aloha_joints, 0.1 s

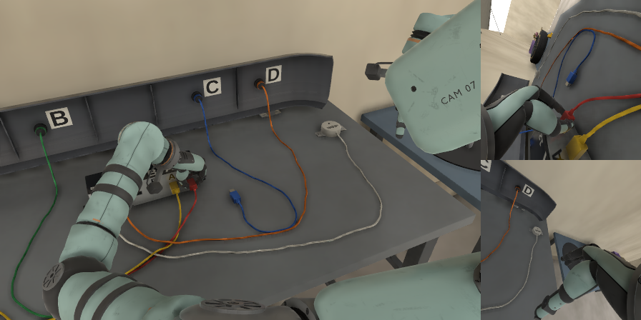R joints 129 65 -90 123 -132 118 -106, 447 -152 254, 0 0 -100, 84 -54 0, 81, tips 13 -10 103, 18 89 104, 3 90 105. L joints 53 49 -25 81 105 -83 -36, 609 230 43, 30 5 -95, -20 98 -1, 4, tips 15 -27 104, 13 -51 106, 5 -38 53. Torso joints 211. Camera -77 255 619, 78 -16 -60, -21 -98 -2
[0.928, 0.847, -0.440, 1.420, 1.824, -1.444, -0.622, 0.06, 0.015, -0.027, 0.104, 0.013, -0.051, 0.106, 0.005, -0.038, 0.053, 2.244, 1.141, -1.568, 2.150, -2.299, 2.057, -1.854, 1.00, 0.013, -0.010, 0.103, 0.018, 0.089, 0.104, 0.003, 0.090, 0.105, 0.211]

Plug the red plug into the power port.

[0.941, 0.834, -0.439, 1.379, 1.824, -1.445, -0.648, 0.00, 0.019, -0.064, 0.084, 0.021, -0.014, 0.083, 0.005, -0.038, 0.053, 2.241, 1.135, -1.569, 2.142, -2.300, 2.055, -1.856, 1.00, 0.013, -0.010, 0.103, 0.018, 0.089, 0.104, 0.003, 0.090, 0.105, 0.211]
